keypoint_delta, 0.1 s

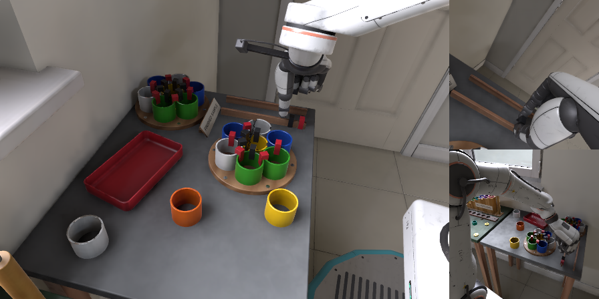R 168 438 647, 3 100 5, 28 -6 96, 1, tips 22 51 176, 23 81 177, 9 64 89, -15 61 80, -31 59 73. Base. Camera 493, 3 67 74, 100 -5 0

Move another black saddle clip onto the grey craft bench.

R500502500500500504498501496t503522493i504479492m500500500r500501500l501499500 B500500500
